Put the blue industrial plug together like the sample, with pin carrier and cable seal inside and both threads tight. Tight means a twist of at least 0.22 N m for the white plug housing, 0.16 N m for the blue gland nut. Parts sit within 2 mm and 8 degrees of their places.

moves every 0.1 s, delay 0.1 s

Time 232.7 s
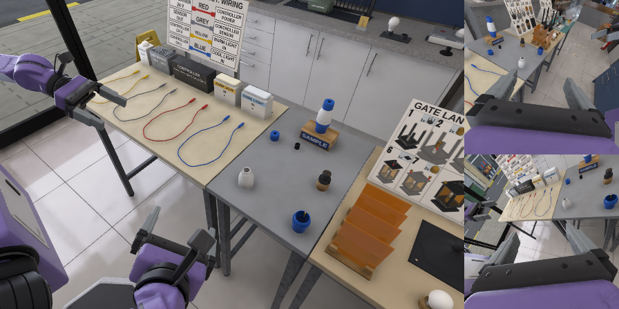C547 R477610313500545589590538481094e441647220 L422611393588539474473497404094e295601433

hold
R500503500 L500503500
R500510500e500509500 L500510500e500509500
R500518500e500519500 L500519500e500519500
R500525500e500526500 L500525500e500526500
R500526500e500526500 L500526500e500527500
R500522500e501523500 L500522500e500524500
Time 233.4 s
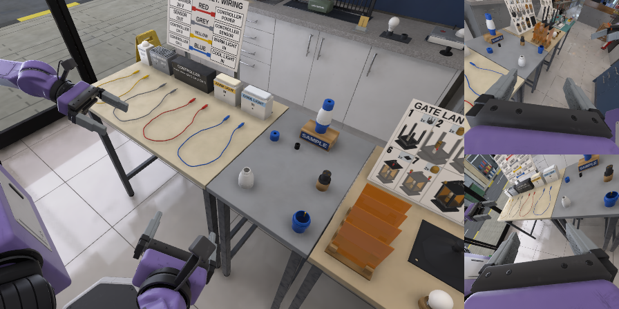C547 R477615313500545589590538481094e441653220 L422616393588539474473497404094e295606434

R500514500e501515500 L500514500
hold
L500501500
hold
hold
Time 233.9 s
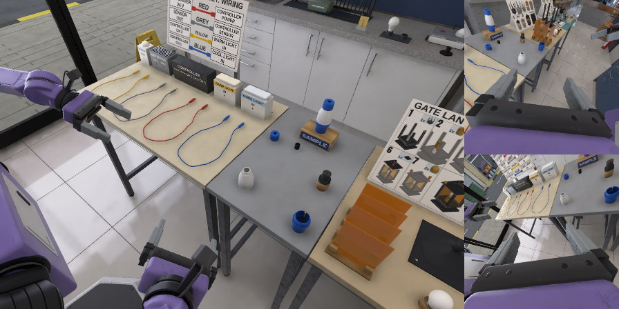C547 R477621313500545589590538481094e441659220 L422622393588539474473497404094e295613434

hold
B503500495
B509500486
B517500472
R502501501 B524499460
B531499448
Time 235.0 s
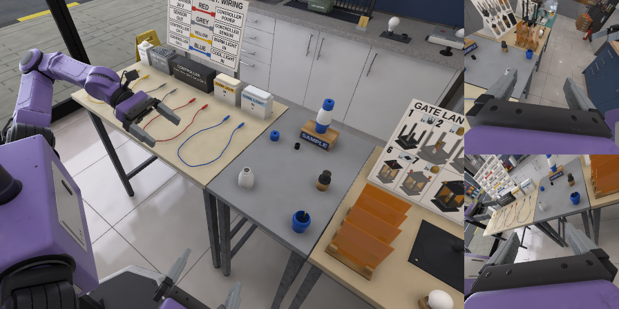C547 R492621292525545585581538456094e431659213 L463622385577539450447496415094e359612462

B550496418
B549496422
B546497428
B542497433
B537498441
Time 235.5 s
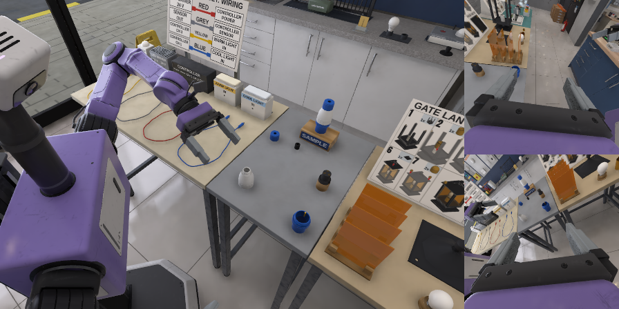C547 R501621271546545576567538436094e422659210 L496622368562539432427496432094e409612469

B531498450
R499500500 B524499462
L498499501 B517499473
R499499501 B509499487
R499499502 L497499502
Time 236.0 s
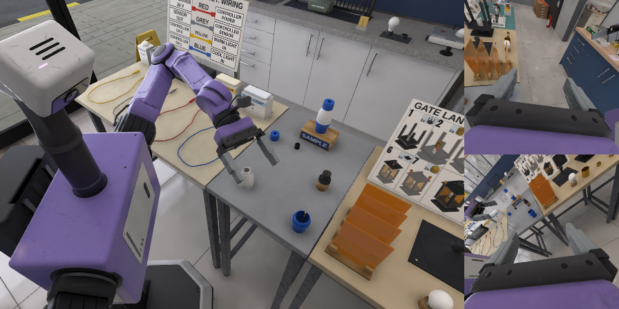C547 R504621256558545567555538426094e416659210 L515622352550540423417496445094e446612467

hold
hold
hold
hold
R507503508500500500480 L507503503500500501460 B500500500
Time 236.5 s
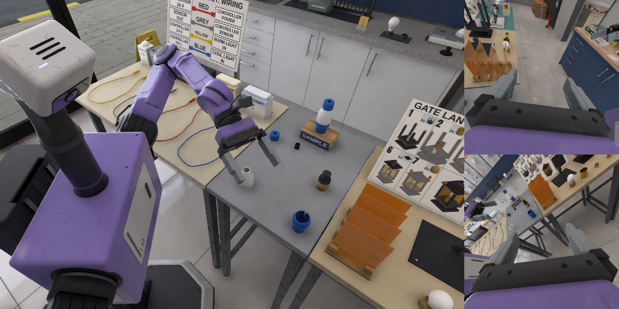C547 R504621256559545567555538426094e416659210 L515622352549539422416497445094e447613467

R514506518 L513506508501499503500
R527511530499502498500 L521510513502498507500
R539515537499503497500 L526513516503496511500
R547518540499505495500 L531516518504494515500
R550519539498505494500 L534519520506492519500
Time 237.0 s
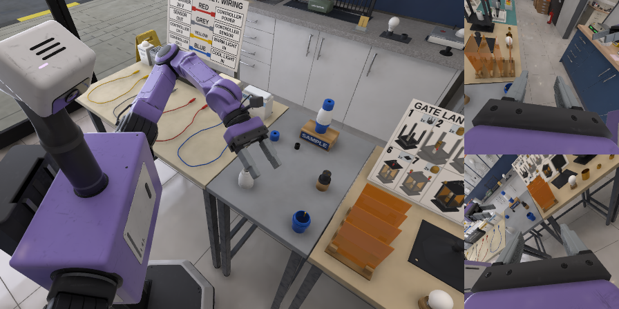C547 R512624264560545566554537425074e420655208 L521625356548544424418492443054e449613466

R549519538498506492500 L535521522507490522500
R549520539498507492500 L535522523508489523500
R547521540498507492500 L535522523508487523500
R545522542497507493500 L535522523509486523500
R541524545497507493500 L534523523510485522500
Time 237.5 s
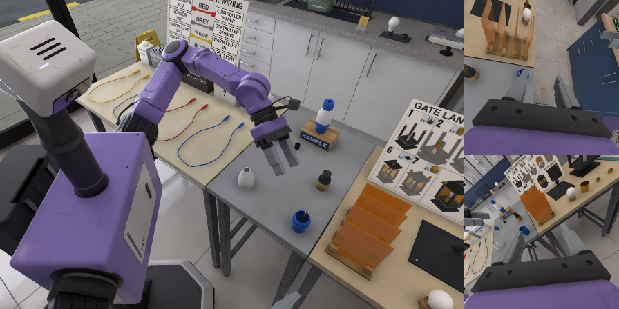C547 R536634283571540558550529419074e435637203 L538635366540567437435472429054e459605459

R535525548497507493500 L534524523510485522500
R527527552497506493500 L533525523511484521500
R520528555496506493500 L533525523511483520500
R513528558496506493500e566473531 L532525523512482518500
R508527559497507493500 L532525523512482517500
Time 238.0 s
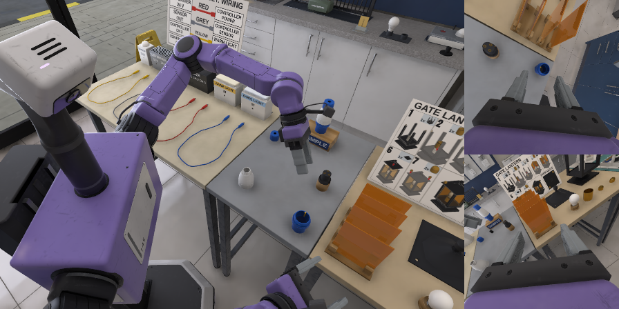C547 R548644302579537549545520413074e454619208 L551645375528585455461467414054e469599450

R502527559497507493500 L531526523513482517500
R498527559497507493500 L531527522514481516500
R495528558496507493500 L531528522514481515500
R493529558496507493500e558510563 L530528522515481513500
R493530557496507493500e552518567 L527526520514482511500
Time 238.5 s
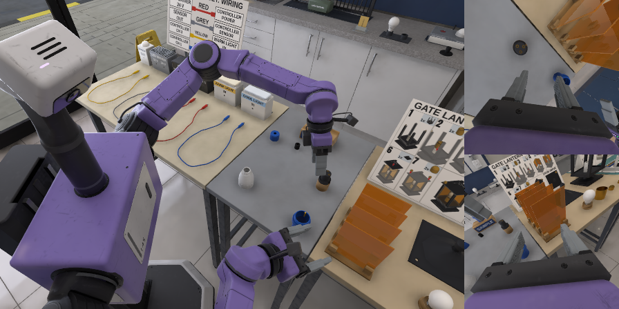C547 R550658329587532537536509407074e488615234 L566657386511597480497481402054e485597429

R493531556496507494500e544524569 L524523517513484509500
R495529551496506495500e534525566 L519519513510487507500
R497526543496505496500e524525557 L515516511508491505500
R499519530 L510511508505494503500
R500512517 L507507505504497502500
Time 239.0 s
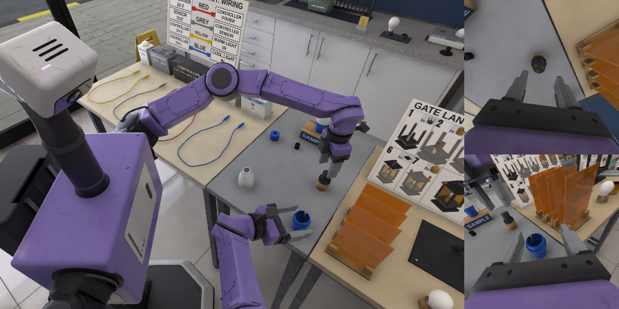C547 R548670351593527527528501404074e502625260 L575666392501600498519497402054e494605415

R500505507 L503503502502498501500
R500502502
L500500500
hold
hold
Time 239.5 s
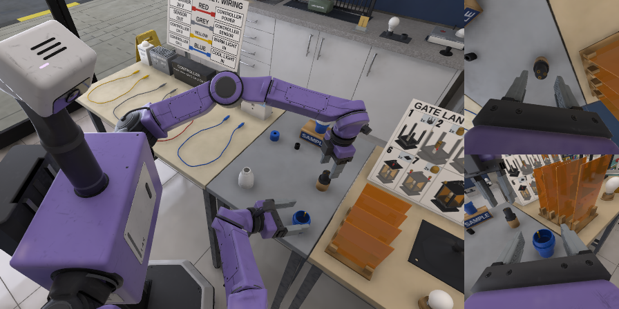C547 R548672354593526526527501404074e503626262 L576668393499600500521500402054e495606413

hold
hold
R501503500 L500501500500503500500
R503507501 L501502500500506500500
R506514502 L501504501500511500500
R508518502 L501507500500514500500
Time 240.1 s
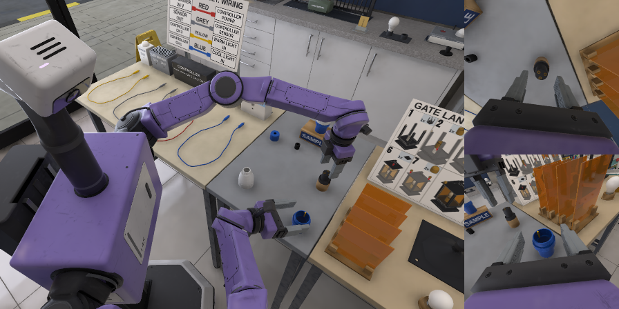C547 R548673354593526527527500404074e503626263 L576668393499600500518500402054e496606413

R508521502 L500511501500516500500
R508520503e502514507 L500515500500517500500
R507519503e501513506 L500517501500516499500
R506517502 L500518500500513499500
R504513501 L500515500500509500500
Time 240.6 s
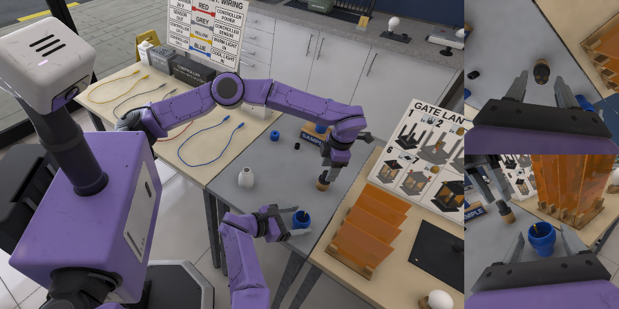C547 R552681355593526526527500404074e504631265 L577673394500600500495500400054e496608414

R503506501 L500508500500505500500
L500503500500503500500
hold
hold
hold
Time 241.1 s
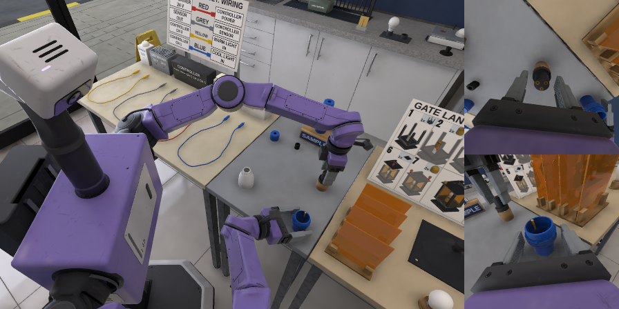C547 R553685356593526527527501404074e504632267 L577677394500600500486500401054e496611415

R500500500500500500460 L500500500500500500467
R500500500500500500460
R500500500500500500460
R500500500500500500490
R500500500500500500490 L500499500
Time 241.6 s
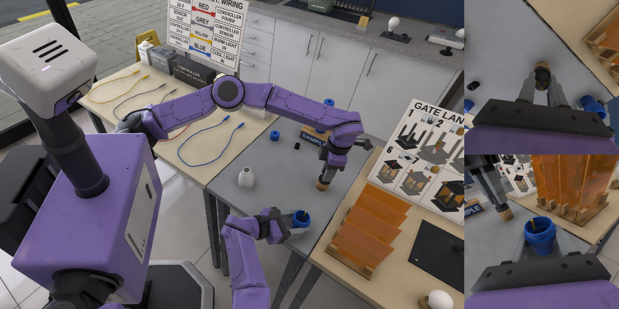C547 R553685356593526527527501404053e504632267 L577677394500600500486500401027e496611415

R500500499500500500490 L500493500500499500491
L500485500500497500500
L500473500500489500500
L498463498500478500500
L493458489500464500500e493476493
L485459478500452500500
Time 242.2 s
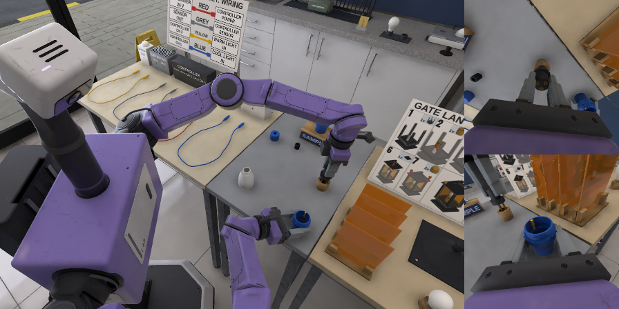C547 R553685356593526527527501404053e504632266 L577667393500600500503500400027e495606413

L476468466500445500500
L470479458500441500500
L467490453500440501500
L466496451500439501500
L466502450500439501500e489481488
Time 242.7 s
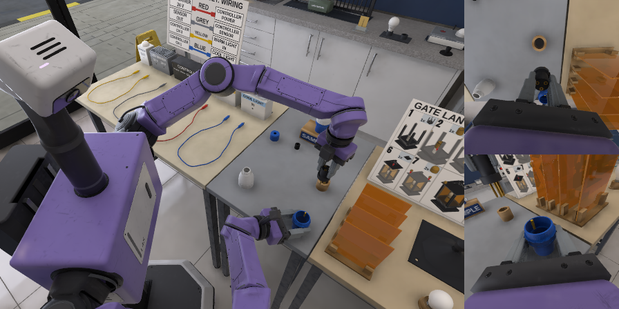C547 R553685356593526527527501404053e504632267 L567657380501600500570500429027e490595412

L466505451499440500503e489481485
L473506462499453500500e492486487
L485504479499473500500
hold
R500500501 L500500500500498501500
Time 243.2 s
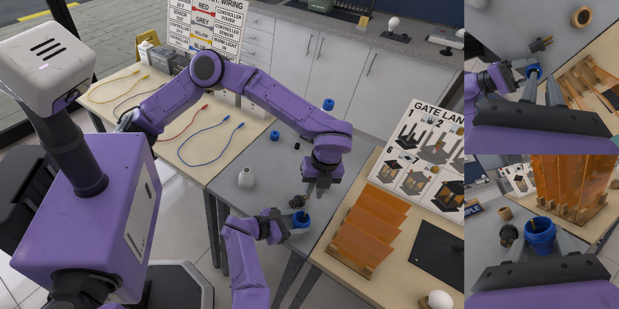C547 R553685355593526527527501404053e504632267 L555658361501600500600499497021e486588407

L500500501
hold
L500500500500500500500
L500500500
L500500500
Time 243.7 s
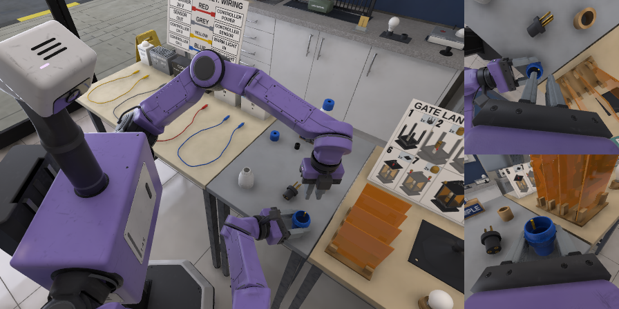C547 R553685356593526527527501404053e504632267 L555658361500600500600500499021e486588407

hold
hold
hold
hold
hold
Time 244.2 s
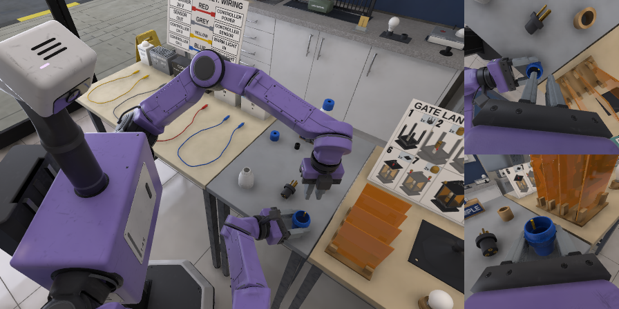C547 R553685356593526527527501404053e504632267 L555658361500600500600500499021e486588407

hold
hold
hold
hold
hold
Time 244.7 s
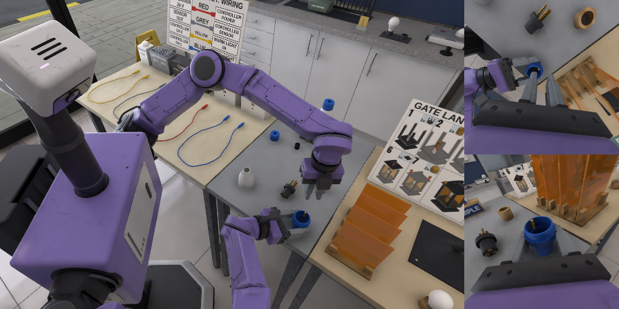C547 R553685356593526527527501404053e504632267 L555658361500600500600500499021e486588407

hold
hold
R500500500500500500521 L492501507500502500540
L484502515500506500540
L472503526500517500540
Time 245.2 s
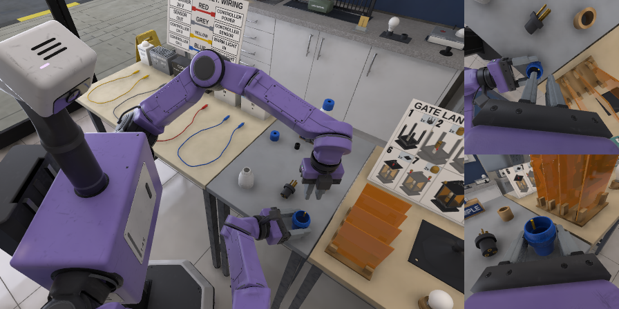C547 R553685356593526527527501404074e504632267 L553659362500600500600500498044e485587410

R499498501 L463503534500529500519
R499493500 L457504538500538500500
R500485500 L455504540500542500500
R500473500 L454505540500544501500
R500462501e498481494 L454506540500544501500
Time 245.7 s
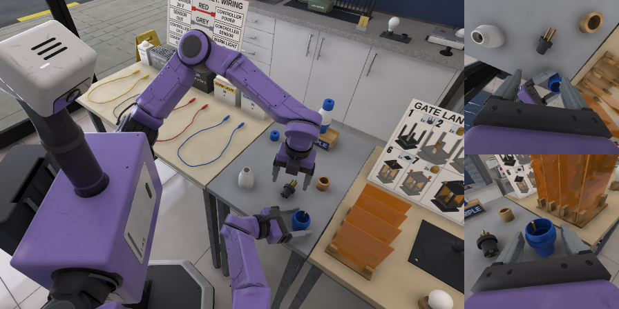C547 R553682356593526527527501404074e503629266 L537660377501600500588499453078e472583431

R499453504e497478494 L454508540501544501500
R498450509502500502500 L455509539501544501500
R496458517515502510500 L455510540501544501500
R494469523529505520500e499497499 L457511539501544501500
R493484525541509529500e501513499 L460513536500540501500e463533543
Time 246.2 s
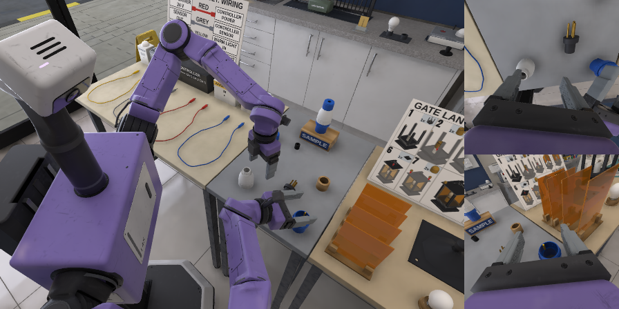C547 R552663359591530528526511404074e502621264 L518664394501600500540499409078e455588450

R493494523545512535500e502521498 L466513530500533501500e469541540
R493501521546516538500e503523501 L476510521500522501500e480536530
R493506520544519540500e502522504 L485507512501513501500e489525518
R492509520541522541500e503522510
R492511519538525542500e503519512 L497501502
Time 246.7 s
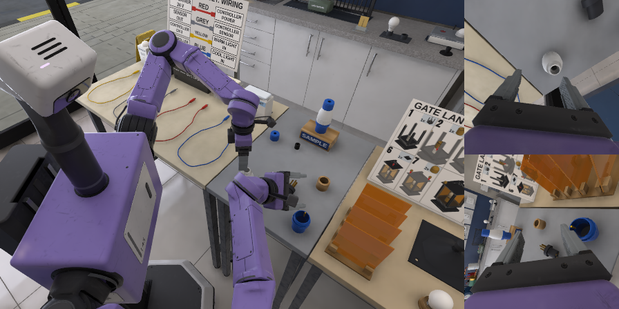C547 R549661369578551536489568428074e503629265 L506668404500600499503499400078e446601462

R492512518535529542500e502518517 L500500501
R492514517532533542500e502513521
R492515516527536542500e501511522
R492517514524539542500e501506525
R492518513520542542500e500503526
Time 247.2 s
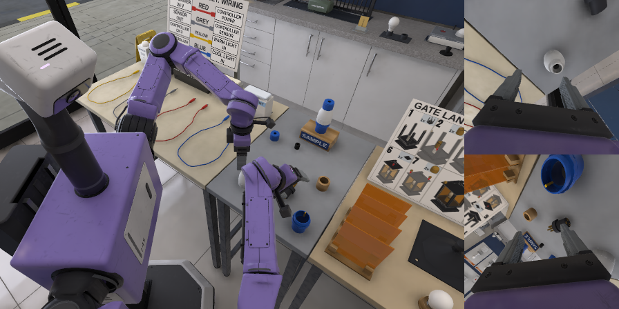C547 R546667376555574540424563487074e504636272 L506668405500600500502500400078e446602463

R492519512516544540500e499502528
R493518510511542535500e499499530
R494517509507538530500e498497527
R496513505503528520500e498498520
R497508503501517512500
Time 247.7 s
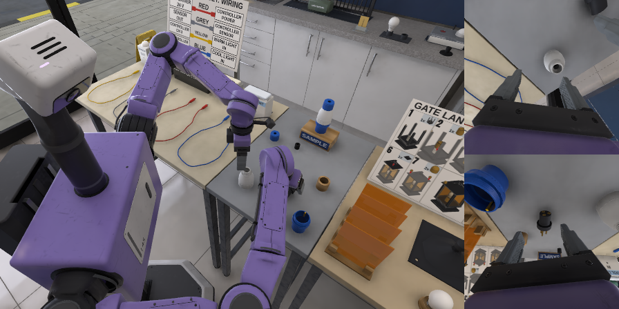C547 R543675381530590532415510551074e504636284 L506668405500600500502500400078e446602463

R498504501500508505500
hold
hold
hold
hold
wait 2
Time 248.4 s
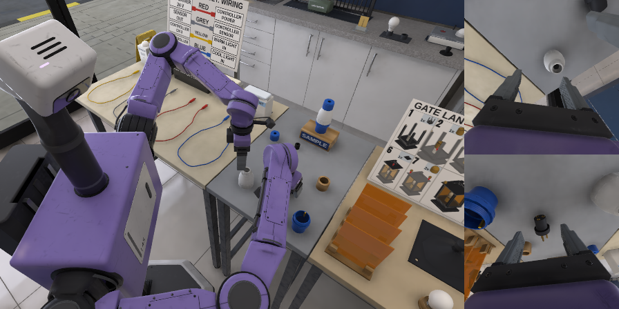C547 R542677382524593528423500564074e503636287 L506668405500600500502500400078e446602463

R500503500500500500474
R500507499
R500513499
R501517499
R500519500
R500520500e499512499
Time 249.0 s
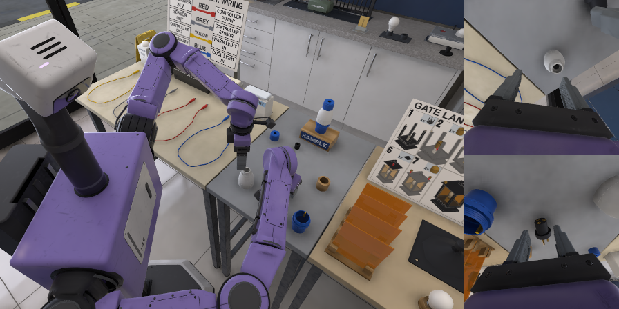C547 R542682382524593528423500564048e503638287 L506668405500600500502500400078e446602463

R500519500
R500517500
R500511500
R500507500
hold
